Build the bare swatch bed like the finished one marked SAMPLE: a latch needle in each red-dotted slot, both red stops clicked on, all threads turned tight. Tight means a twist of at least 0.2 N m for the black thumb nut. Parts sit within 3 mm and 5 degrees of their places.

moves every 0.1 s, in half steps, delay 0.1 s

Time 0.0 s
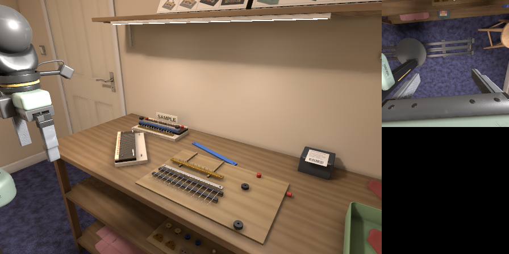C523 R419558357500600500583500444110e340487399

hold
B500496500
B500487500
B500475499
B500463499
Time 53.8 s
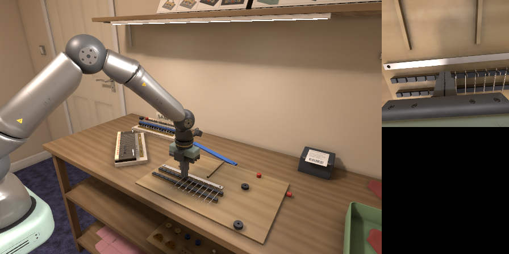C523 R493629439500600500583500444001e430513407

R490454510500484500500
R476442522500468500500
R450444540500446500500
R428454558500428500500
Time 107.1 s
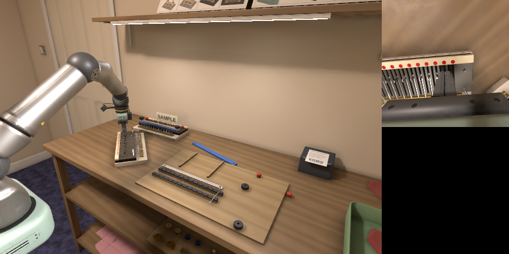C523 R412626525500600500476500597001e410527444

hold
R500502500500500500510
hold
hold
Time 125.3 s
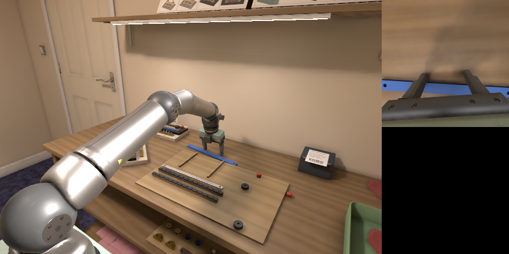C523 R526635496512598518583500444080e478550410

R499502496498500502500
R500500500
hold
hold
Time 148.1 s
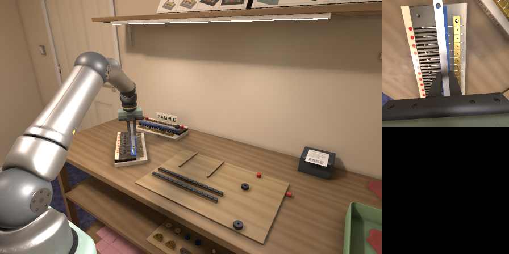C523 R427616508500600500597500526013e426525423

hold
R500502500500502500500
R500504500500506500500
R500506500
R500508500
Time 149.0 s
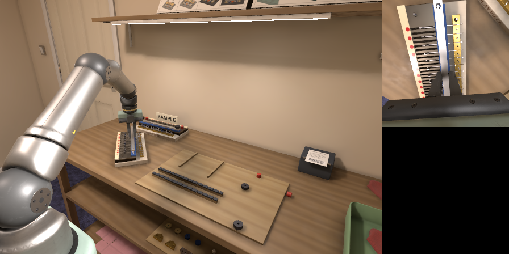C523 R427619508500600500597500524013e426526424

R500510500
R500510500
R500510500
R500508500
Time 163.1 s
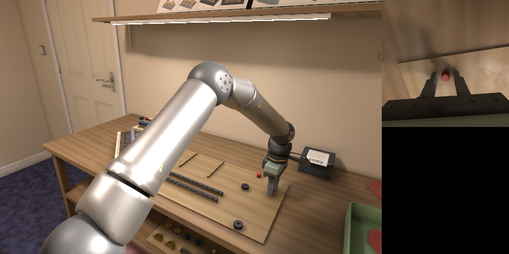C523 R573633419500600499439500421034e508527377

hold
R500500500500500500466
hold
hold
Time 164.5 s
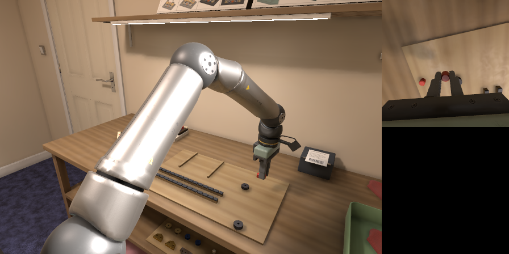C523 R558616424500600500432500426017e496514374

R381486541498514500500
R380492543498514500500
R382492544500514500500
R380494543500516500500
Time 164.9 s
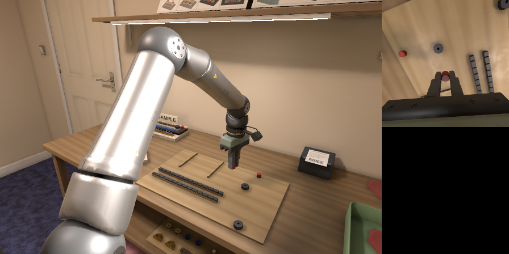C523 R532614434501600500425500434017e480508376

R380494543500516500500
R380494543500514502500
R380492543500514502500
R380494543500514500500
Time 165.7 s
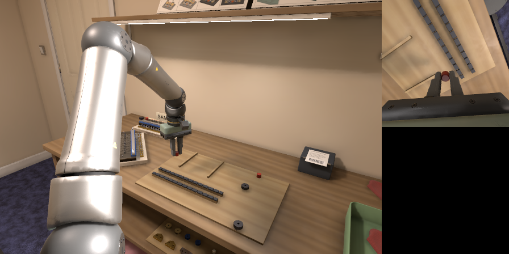C523 R478611452500600500411500453017e452508378

R382494544500514502500
R381494541500514502500
R380494543500514500500
R380498543500514500500
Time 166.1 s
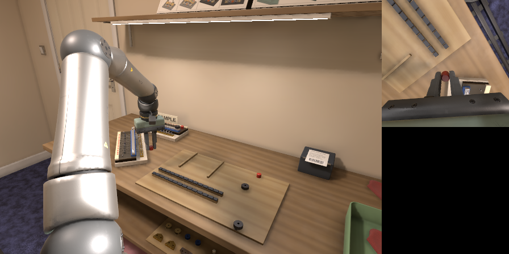C523 R452609461500600500407500464017e440513380

R385504542500514500500
R396516538502514500500
R411528531502512500500
R439542521500508500500
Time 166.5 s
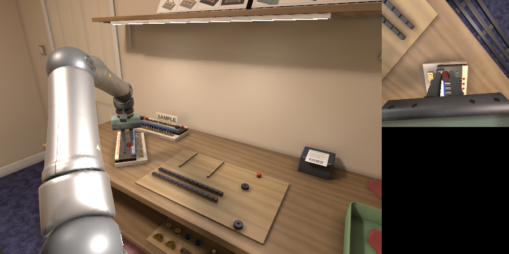C523 R429613469500600500404500474017e429522384

R463548514500506500500
R485542505
R496528501
R502514500
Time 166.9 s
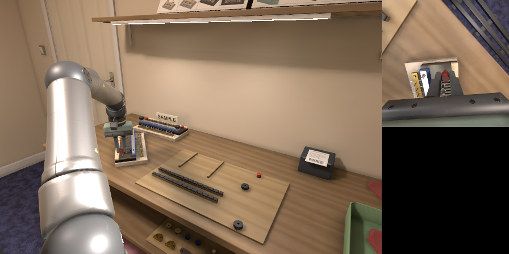C523 R424621471500600500403500476017e426528387

hold
hold
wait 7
R500502500
R500504498
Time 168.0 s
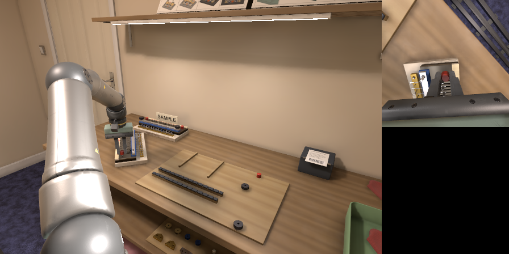C523 R424622471500600500403500476017e426528388

R498508498
R498508500
R500508500
R500508500
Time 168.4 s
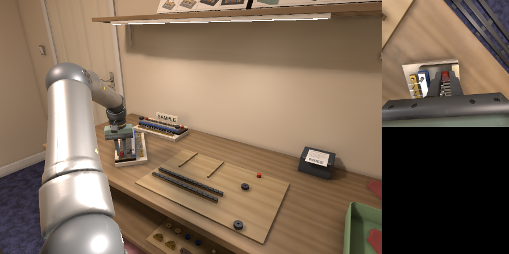C523 R424623471500600500403500476017e426529388

R500510500
R500508500
R500504500
hold
hold
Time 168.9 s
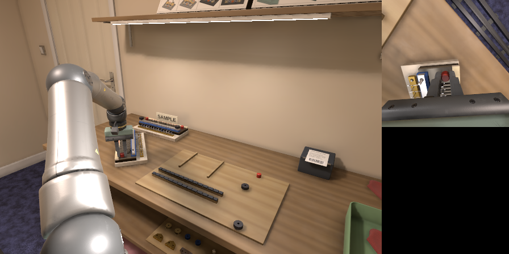C523 R424625471500600500403500476017e426529388

R500506500
R500510500
R500514500
R500518500
R500522500
hold
R500522500
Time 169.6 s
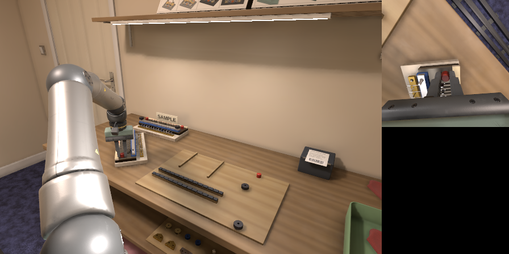C523 R424625471500600500403500476017e426529388

R500520500
R500512500
R500504500
R500498500
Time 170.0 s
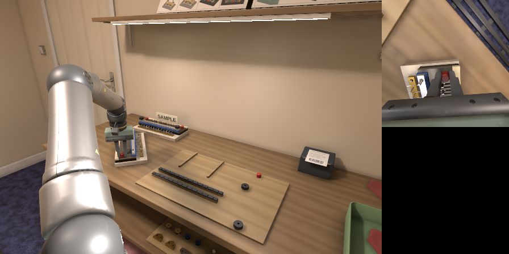C523 R424625471500600500403500476017e426529388

R500494500
R500492500
hold
hold
R500500500
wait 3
R500500500500500500510
R500500500500500500508
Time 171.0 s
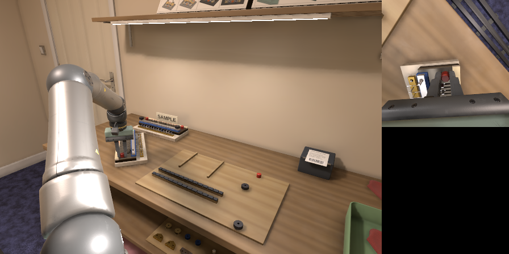C523 R424625471500600500403500476017e426529388

hold
hold
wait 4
R500500498
hold
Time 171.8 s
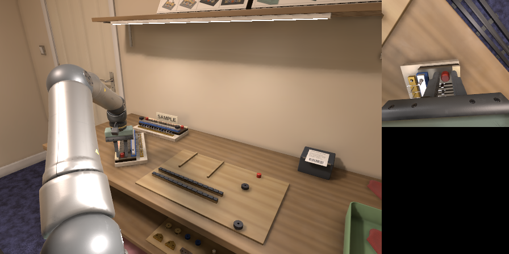C523 R424625471500600500403500476025e426529388

hold
R500482500
R504462501
R519442497500496500500
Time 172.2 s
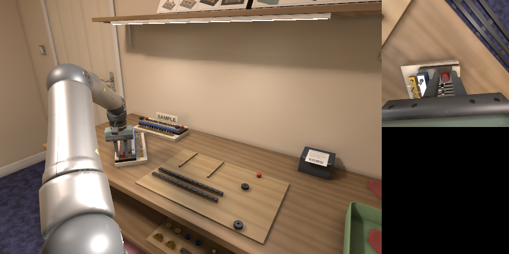C523 R424622471500600500403500476025e426527387

R542434493500490500511
R576444485500478500500
R604464478500468500500
R620486477498464500500
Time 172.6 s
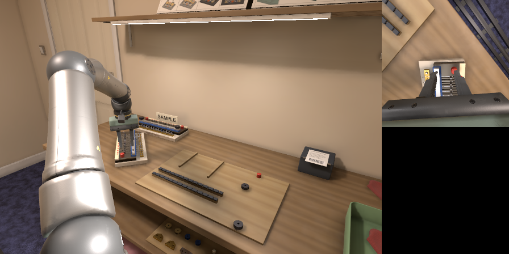C523 R436610469500600500407500464036e435518383

R622500477498462500500
R620508477500462500500
R622508475500462500500
R622510475500462500500
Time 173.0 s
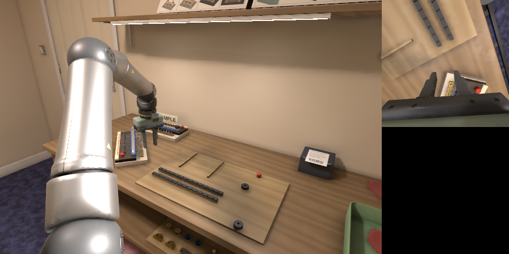C523 R463610464500600500420500439036e449513383

R624510478500464500500
R622510477500464500500
R620510477500462500500
R620510477500462500500
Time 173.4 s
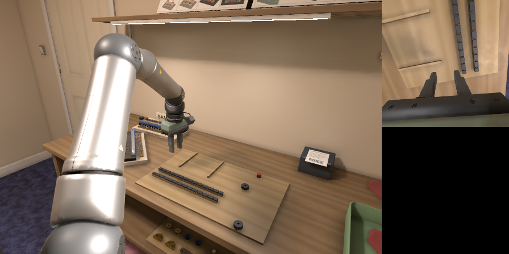C523 R490612459500600500441500419036e464513383

R622510477500464500500
R622510477500464500500
R622508475500462500500
R622510475500462500500
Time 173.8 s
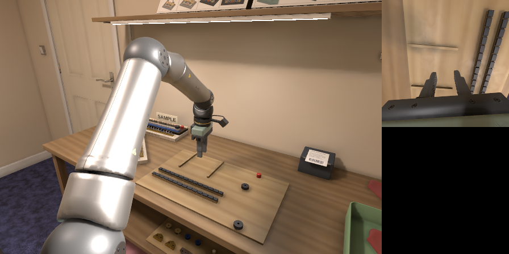C523 R517614454500600500466500406036e480516383

R622510477500464500500
R620510477500464500500
R620510477500464498500
R611510480500466498500
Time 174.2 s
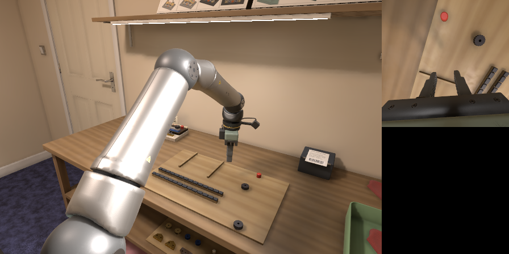C523 R544617449500600500493500400036e497523382

R599510481500470500500
R580510484500476500500
R563512487500480500500
R538514495500488498500
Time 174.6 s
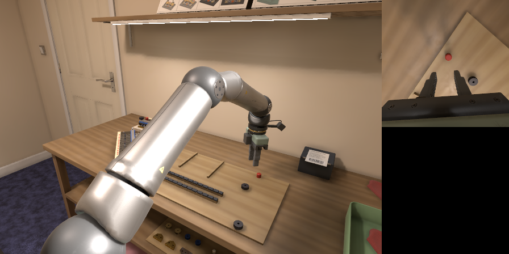C523 R564619445500600500515500401036e508533381

R517518497500494498500
hold
hold
hold
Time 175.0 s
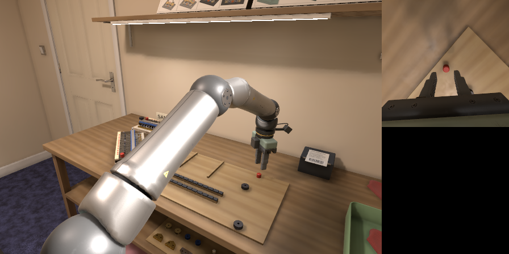C523 R568621444501600500519500402036e510534381

hold
hold
R500514500
R498528498
R498542498
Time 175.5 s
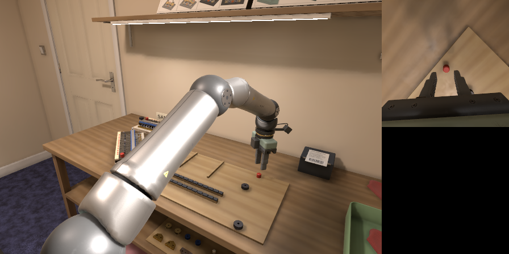C523 R568623444501600500519500402036e510535381

R498546498
R500540498
R500524498
R500510500
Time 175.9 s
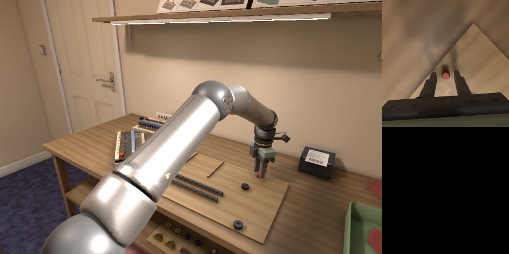C523 R568632444501600500519500402036e511538383

hold
hold
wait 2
R500500500500500502464
hold
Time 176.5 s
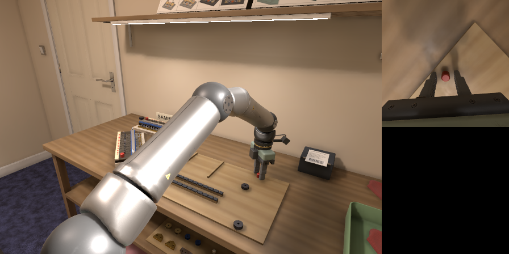C523 R568633444500600500519500402036e511539383

hold
hold
hold
hold
R500486500
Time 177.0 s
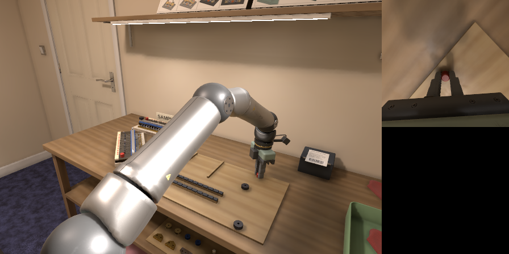C523 R568633444500600500519500402017e511539383

R500468500
R500444500
R500430500
R500438500
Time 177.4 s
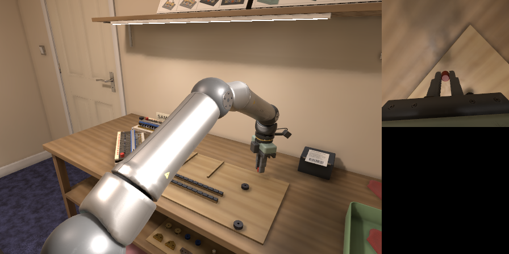C523 R568622444500600500519500402017e510534381

R500458500
R500480500
R500494500
hold
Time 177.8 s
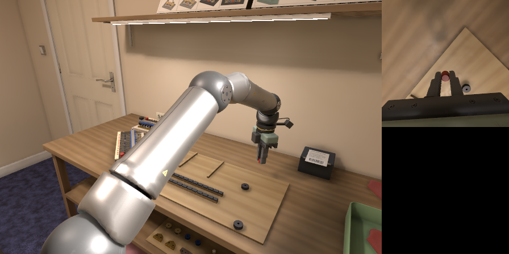C523 R568616444500600500519500402017e509532380

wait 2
B500505500
B500515500
B501526500
B501536499
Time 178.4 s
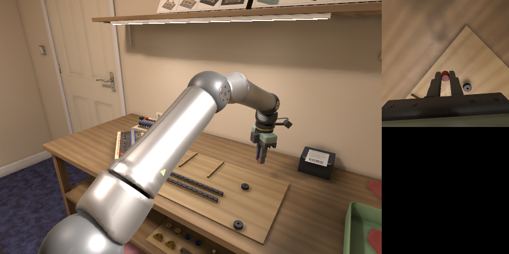C523 R564616446500600500519500402017e505532383

B500545499
B500553499
B501559499
B501563499
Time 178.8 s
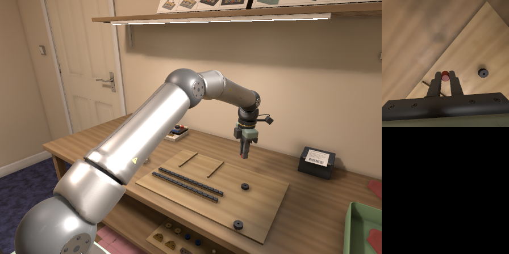C523 R548616458500600500519500402017e486532396

B500565499
B501566499
B501566499
B500564499
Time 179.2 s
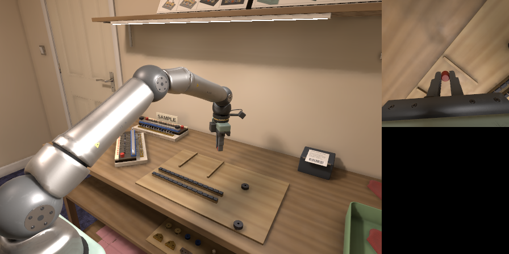C523 R524616474500600500519500402017e462532412

B500559499
B500553500
R500500498502500500500 B501546500
B501538499
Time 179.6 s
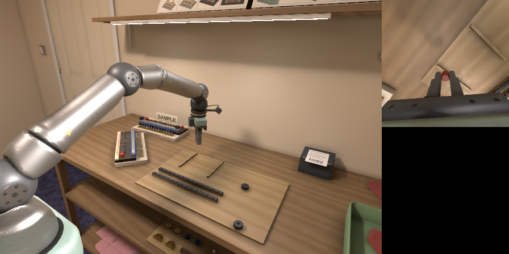C523 R503616488500600500518500402017e443532425

B500528499
B499518500
B500508500
hold
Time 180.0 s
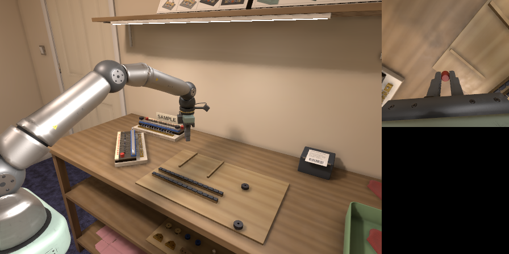C523 R494616494500600500518500402017e435531430

hold
hold
hold
hold
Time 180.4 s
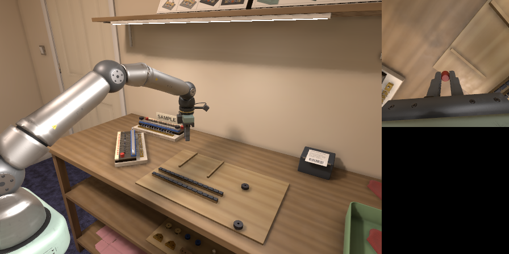C523 R495616494500600501518501402017e436531430

hold
R487498506500494500500
R471498513500484500500
R449494525498472500500
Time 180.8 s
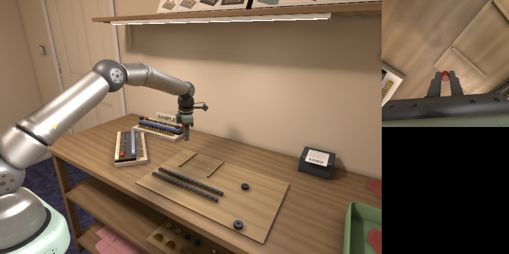C523 R491616495500600501524501403017e434530430

R426494535498462500500
R406492546500450500500
R393490552500444500500
R386490555500440500500
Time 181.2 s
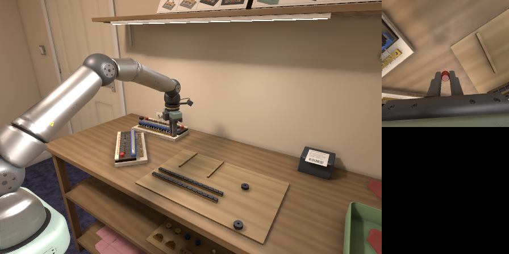C523 R472614504500600500556500417017e426526433

R384488556500440500500
R386488555500440500500
R388490555500440502500
R386490557500440502500
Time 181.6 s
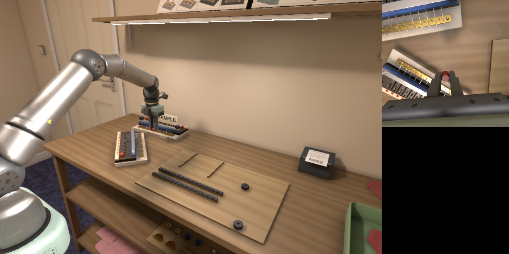C523 R447611516500600500587500452017e416524436

R386490557500440500500
R386494555500440500500
R391500553500442500500
R402512547502446500500
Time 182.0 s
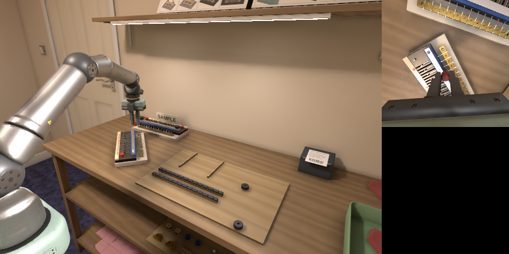C523 R422610528500600500600500495017e407528442

R416526540502454500500
R444540526500466500500
R469548517500478500500
R488540508500490500500
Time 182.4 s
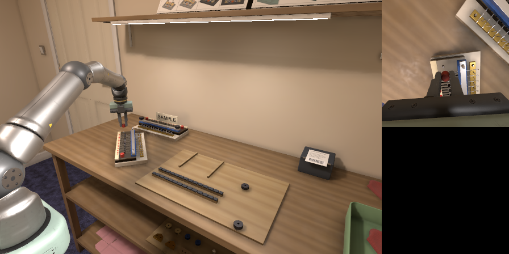C523 R409618535500600500597500522017e402536448

R496526501
R500512500
hold
hold
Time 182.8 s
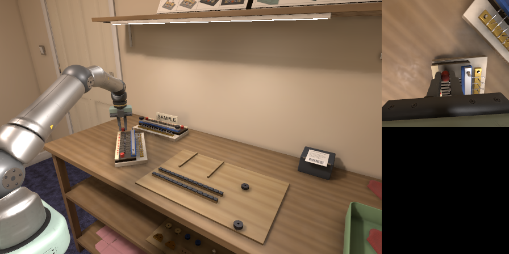C523 R408622535500600500597500524017e402537448

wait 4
R500502500
R500506502502498500500
R500508502
R500508502500500500500
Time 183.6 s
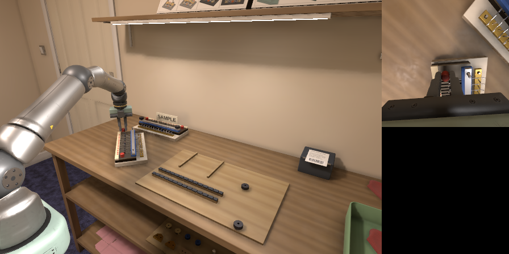C523 R408623535500600501597500524017e402538448

R500508500
R500508500
R500506500
R500506500
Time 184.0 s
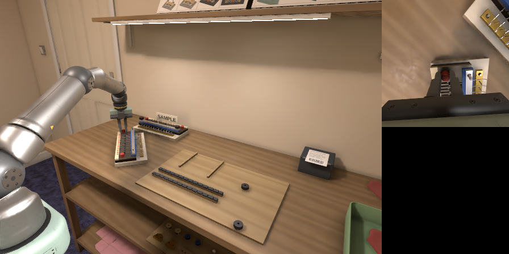C523 R408624535500600500597500524017e402539449

R500504500
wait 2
R500506500
R500510500
R500514500
R500518500
R500522500
R500522500
